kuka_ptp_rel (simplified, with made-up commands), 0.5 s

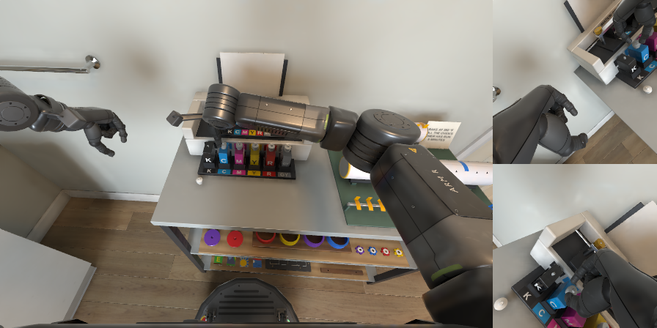R joints 81 7 -84 86 45 -79 67, 522 91 131, 2 0 -100, 97 24 2, 8, tips 15 30 124, 15 63 125, 6 43 70, -10 41 61, -22 40 56. L joints 45 75 -31 117 73 -72 20, 442 342 191, 0 -1 -100, -96 27 -1, 21, tips 15 -22 124, 15 -72 126, 7 -44 74, -10 -40 66, -21 -39 59. Torso joints 320. Base. Head 0 50. Camera 80 3 565, 62 0 -78, 0 -100 0

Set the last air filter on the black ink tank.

R: PTP_REL {A1 -1.18, A2 0.28, A3 -1.53, A4 1.64, A5 4.88, A6 9.84, A7 -15.01}
R: GRIP(17.6)
R: SET_index({index_x -1.1, index_y 0.7, index_z -0.2})
R: SET_middle({middle_x 0.1, middle_y -0.3, middle_z 1.5})
R: SET_ring({ring_x -0.1, ring_y -0.1, ring_z 1.9})
R: SET_little({little_x -0.2, little_y -0.1, little_z 1.6})
L: PTP_REL {A1 0.04, A2 -0.01, A3 0.01, A4 0.00, A5 0.02, A6 -0.05, A7 0.00}
L: GRIP(20.6)
